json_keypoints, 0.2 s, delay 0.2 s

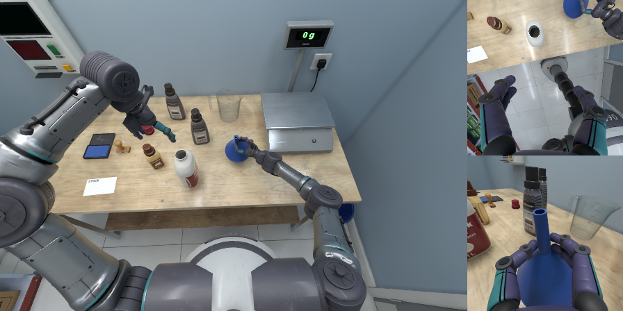R 516 -38 143, 70 68 -23, 71 -68 16, 13, tips 0 -13 96, 8 10 97, -8 11 97. L 334 165 441, 6 -7 -100, -27 -96 5, 69, tips 0 40 96, 8 -40 97, -8 -40 97. Camera 48 -3 817, 52 -2 -86, -4 -100 0
{"right": {"points": [432.0, -119.0, 170.2, 504.3, -26.6, 140.3, 527.7, -49.0, 145.6], "thumb": [0.0, -13.4, 95.6], "index": [7.6, 10.3, 96.7], "middle": [-7.6, 11.0, 96.9]}, "left": {"points": [326.0, 173.2, 560.6, 321.5, 122.0, 443.5, 345.7, 207.1, 438.8], "thumb": [0.0, 40.3, 96.3], "index": [7.6, -39.6, 97.0], "middle": [-7.6, -39.6, 97.0]}}

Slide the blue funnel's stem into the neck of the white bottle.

{"right": {"points": [419.4, -104.5, 215.7, 500.5, -18.0, 194.6, 511.2, -26.8, 209.7], "thumb": [0.0, -0.3, 90.1], "index": [7.6, 0.8, 93.0], "middle": [-7.6, 0.5, 93.2]}, "left": {"points": [337.3, 179.2, 544.2, 335.4, 131.7, 429.6, 379.7, 176.6, 427.6], "thumb": [0.0, 29.9, 96.4], "index": [7.6, -22.4, 97.0], "middle": [-7.6, -22.4, 97.0]}}
